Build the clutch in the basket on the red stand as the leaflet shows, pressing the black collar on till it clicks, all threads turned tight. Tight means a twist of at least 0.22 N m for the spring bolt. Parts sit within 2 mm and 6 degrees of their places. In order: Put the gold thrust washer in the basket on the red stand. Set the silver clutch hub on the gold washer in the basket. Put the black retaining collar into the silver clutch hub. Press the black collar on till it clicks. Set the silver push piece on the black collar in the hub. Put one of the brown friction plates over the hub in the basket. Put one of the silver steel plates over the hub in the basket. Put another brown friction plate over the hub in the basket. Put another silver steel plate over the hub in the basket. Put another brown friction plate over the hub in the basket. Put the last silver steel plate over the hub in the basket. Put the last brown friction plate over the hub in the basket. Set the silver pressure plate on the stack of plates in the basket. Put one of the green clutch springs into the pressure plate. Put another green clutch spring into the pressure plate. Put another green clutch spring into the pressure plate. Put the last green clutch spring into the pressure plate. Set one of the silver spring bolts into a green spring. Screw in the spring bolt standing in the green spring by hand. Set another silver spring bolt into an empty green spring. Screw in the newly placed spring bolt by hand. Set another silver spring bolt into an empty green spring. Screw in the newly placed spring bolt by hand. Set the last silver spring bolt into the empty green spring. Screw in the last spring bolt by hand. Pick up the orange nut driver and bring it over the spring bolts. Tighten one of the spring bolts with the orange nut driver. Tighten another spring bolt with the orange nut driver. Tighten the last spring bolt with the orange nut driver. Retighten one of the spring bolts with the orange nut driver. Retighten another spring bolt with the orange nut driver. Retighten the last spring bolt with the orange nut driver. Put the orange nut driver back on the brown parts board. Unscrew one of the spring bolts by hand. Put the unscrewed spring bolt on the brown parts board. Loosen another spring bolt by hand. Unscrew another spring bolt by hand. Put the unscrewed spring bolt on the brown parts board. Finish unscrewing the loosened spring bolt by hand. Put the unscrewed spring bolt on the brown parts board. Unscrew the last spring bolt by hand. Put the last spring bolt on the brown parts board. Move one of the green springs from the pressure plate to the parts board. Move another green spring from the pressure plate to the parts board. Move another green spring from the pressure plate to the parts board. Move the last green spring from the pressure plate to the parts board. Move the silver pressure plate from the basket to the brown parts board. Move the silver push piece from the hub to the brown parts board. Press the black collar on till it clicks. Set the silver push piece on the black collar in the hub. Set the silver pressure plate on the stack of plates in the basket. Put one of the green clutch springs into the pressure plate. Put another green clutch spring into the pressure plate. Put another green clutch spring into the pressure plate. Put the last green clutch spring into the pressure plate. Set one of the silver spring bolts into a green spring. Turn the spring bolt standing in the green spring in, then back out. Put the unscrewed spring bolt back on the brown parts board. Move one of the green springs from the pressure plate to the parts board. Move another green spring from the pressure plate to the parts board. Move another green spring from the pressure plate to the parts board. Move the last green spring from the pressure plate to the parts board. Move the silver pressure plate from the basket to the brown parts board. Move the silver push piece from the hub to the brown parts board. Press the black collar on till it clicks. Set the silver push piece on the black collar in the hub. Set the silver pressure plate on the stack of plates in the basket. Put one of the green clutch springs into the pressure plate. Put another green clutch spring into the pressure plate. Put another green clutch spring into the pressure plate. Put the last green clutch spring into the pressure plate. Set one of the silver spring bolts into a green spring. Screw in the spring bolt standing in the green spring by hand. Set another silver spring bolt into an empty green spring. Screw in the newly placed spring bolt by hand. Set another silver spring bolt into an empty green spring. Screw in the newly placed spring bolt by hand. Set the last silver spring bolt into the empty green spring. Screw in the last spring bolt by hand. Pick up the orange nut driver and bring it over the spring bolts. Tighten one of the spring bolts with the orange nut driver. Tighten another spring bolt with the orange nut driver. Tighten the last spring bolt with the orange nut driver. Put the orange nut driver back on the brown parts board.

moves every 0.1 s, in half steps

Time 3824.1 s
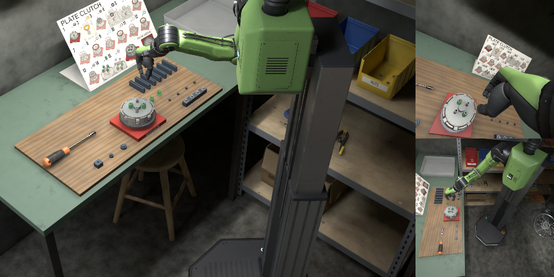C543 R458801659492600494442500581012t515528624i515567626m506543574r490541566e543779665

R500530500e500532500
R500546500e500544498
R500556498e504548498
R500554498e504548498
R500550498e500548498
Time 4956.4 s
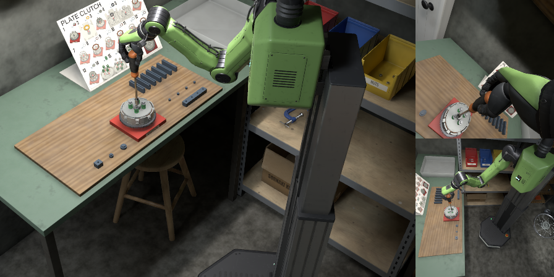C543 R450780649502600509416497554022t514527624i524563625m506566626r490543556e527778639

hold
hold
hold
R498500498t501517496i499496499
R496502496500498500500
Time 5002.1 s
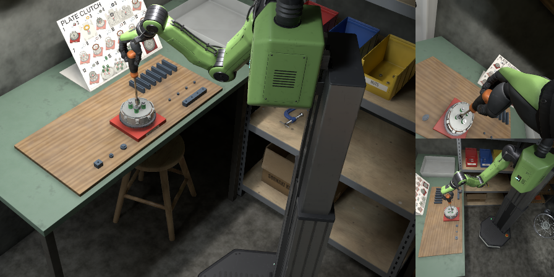C543 R450780650502600501424500565023t515527624i524565625m506565626r490542556e526777640

hold
hold
hold
hold
R508496506502502500500
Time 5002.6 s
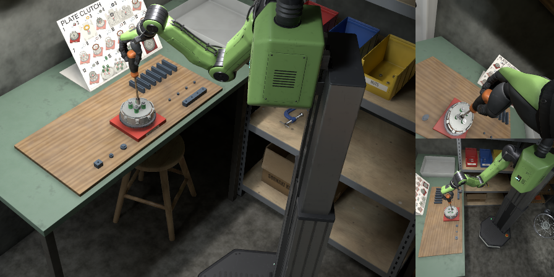C543 R450780650502600502424500565023t515527624i524565625m506565626r490542556e526777640

R517496513504506500500
R521498519504508500500
R521502519504508500500
R513504511
R506502504
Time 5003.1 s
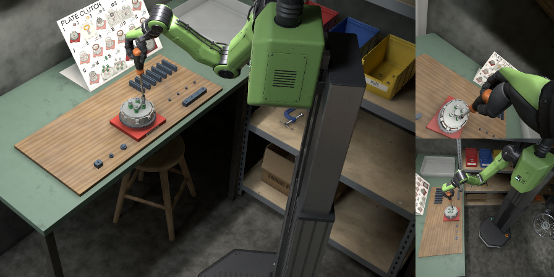C543 R454781654502600504427499568023t515527624i524565625m506565626r490542556e530776644

hold
hold
hold
hold
R498500498
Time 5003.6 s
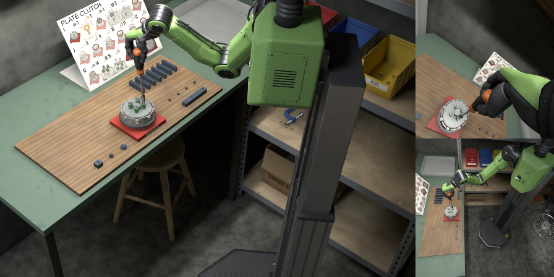C543 R454781654502600504427498568023t515527624i524565625m506565626r490542556e530776644

R498500496500498500500
R498504496
R500506498
R500508500
R500506500
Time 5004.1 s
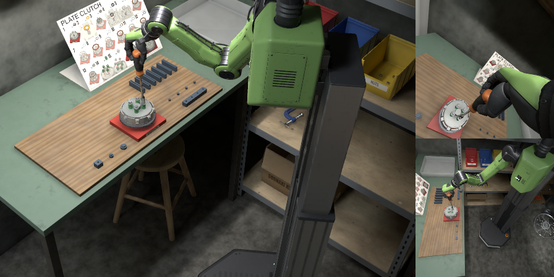C543 R454782654502600504426499568023t515527624i524565625m506565626r490542556e531777644

hold
hold
hold
R500502500
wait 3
R502502502502496498500
R506502504504494496500
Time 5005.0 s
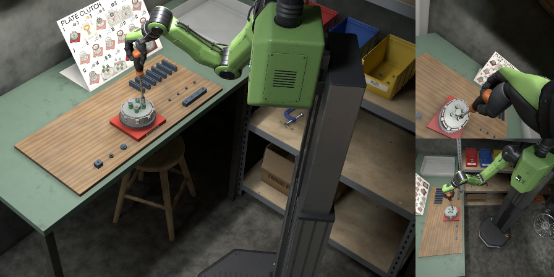C543 R454782654502600505426499567023t515527624i524565625m506565626r490542556e531777644

R508502506506494496500
R508502508506492496500
R508502506506492496500
R506502506506494496500
R504502504m499490496r500501499
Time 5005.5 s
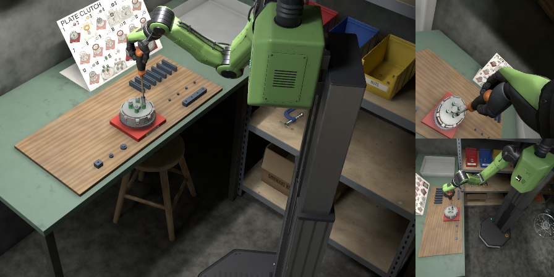C543 R456782655505599510422498562023t515527624i524565625m506565626r490542556e532777645

hold
hold
hold
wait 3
R500502500
R500504500500498500500
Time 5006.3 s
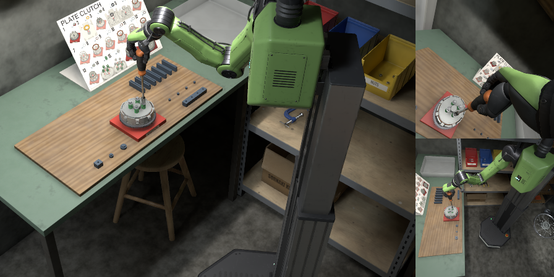C543 R456783656505599510422498562023t515527624i524565625m506565626r490543555e533777645

R502504500
R502502500
hold
hold
hold
R500498502498504500500t502525491i498488496m500486493r500500501
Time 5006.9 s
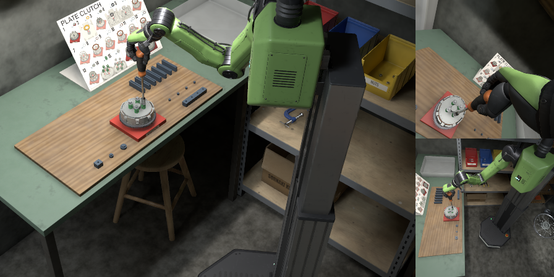C543 R456783656505599510421498562023t515527624i524565625m506565626r490543555e533777645

R500498502496508498500t503537484i497482493m500480490
R500498502494514500500t504538484
R500498502492516504500i497482494m499480490
R502498502492518506500t504538483
R504498502492518506500r500500499
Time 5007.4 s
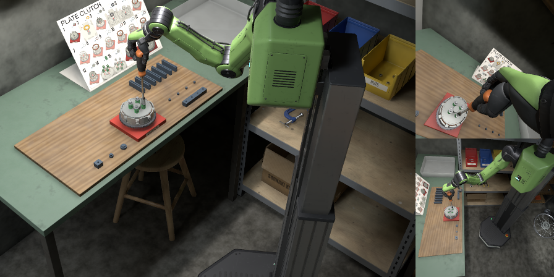C543 R456783656504600503430500572022t515528624i524565625m506565625r490543556e532777645

R504498500492518508500
R502498500492518508500
R502500502492518508500
R502500502492518508500
R502498500492518508500
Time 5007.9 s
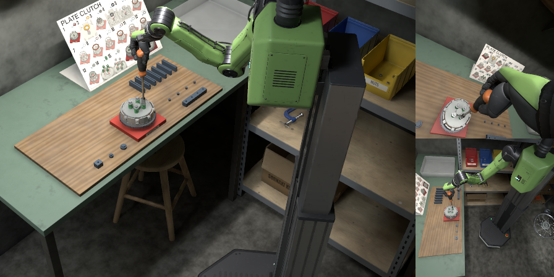C543 R456783656496600497442500582022t511528624i524564625m506565625r490543555e533777646

R502500500493516510500
R502500502494514508500t510538483m499478490
R502500500496512506500
R502500500
R500500500498504502500t514538483
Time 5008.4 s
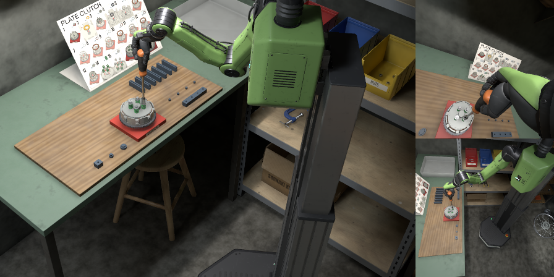C543 R456783656490599494450500586021t508528624i523562625m503566625r490543555e535777646

hold
hold
R502500500
Rt515538483
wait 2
R500500500502498498500t515533486i498487495m503482492
R500500500502494496500t515529489i498489496m503484493
R498498500504490492500t515526491i498491496m502486494
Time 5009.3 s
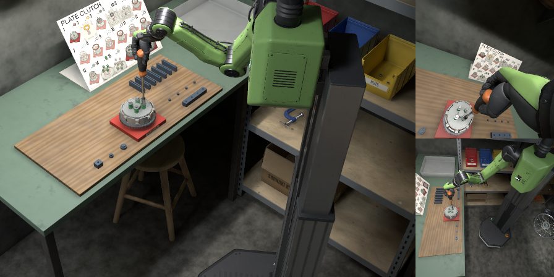C543 R456783656491599495447500585022t512527624i524563625m506566625r490543555e535777646

R498498500506488492500t513523493i498491497m499487495
R498498498506486492500t508521493i498492497
R498498498506486492500t505519495i498492498
R498498498506486492500t504518495i498493498m500488496
R498498498506486494500t503517495m501489496
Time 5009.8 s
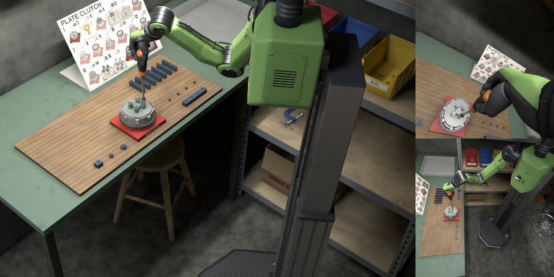C543 R456783656500600499437500578021t519528625i524563625m505564625r490543555e533777645

R498500498506486494500t502517495m501490496
R500500498506486494500t501517495i499493498
R500500498508484494500t499516495
R500500498508484494500
R500498498506486494500
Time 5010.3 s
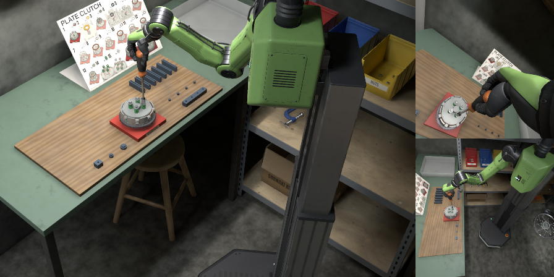C543 R456783656505600505427500568021t520527624i524563625m506564625r490543555e532777645

R500498498504490496500t498516495i499494498m500491496
R500498500504494498500
R500500500t497516495
hold
hold
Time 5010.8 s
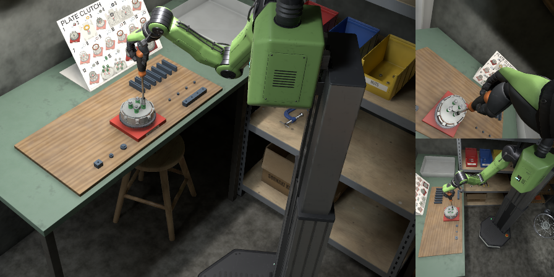C543 R456783656506599508423500564021t518527624i524563625m506565625r490543555e532777644

Rt498516496
Rt497516496
hold
hold
R500500500502496498500
R500500500504492498500
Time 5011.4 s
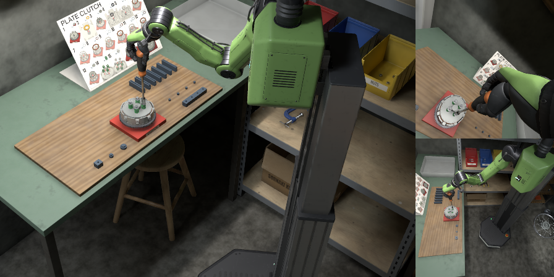C543 R456783656507599509423500563022t517527624i524563625m506565625r490543555e532777644

R500500498506490496500
R500500498506488496500t497516496i499495499
R500500498506490496500
R500500500504492498500
R500500500504494498500t496515496
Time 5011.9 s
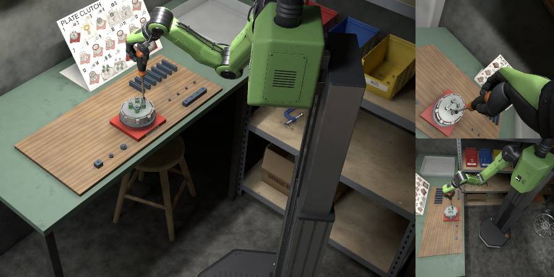C543 R456783655509599513418500557022t517528625i524564625m506565626r490543555e532777644

hold
hold
R500500500500500500500
Rt495515496
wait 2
R500500500498504500500
R500498500496508502500
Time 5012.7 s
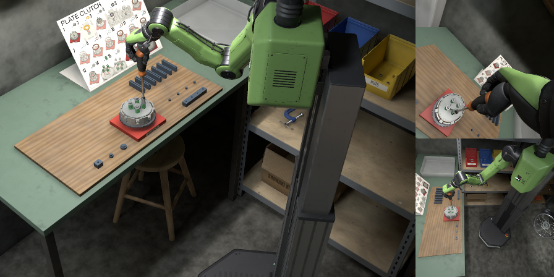C543 R456783655509599513418500557022t516527625i524563625m506565626r490543555e532777644

R500498502494512504500
R502500502494514506500
R502500502494516506500
R502498502494516506500
R502498502494514504500
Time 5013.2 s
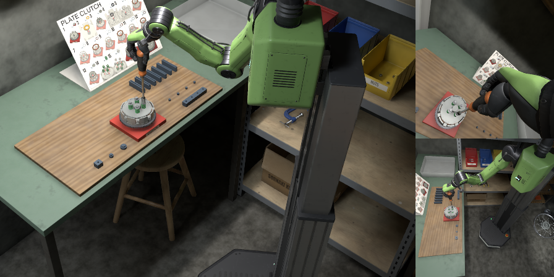C543 R456783656505600506426500567022t513527625i524562625m506566626r490543555e532777645

R500500500496510504500
R500500500498506502500t500516495i499497499m500489496
hold
hold
hold
R500498498t502516495
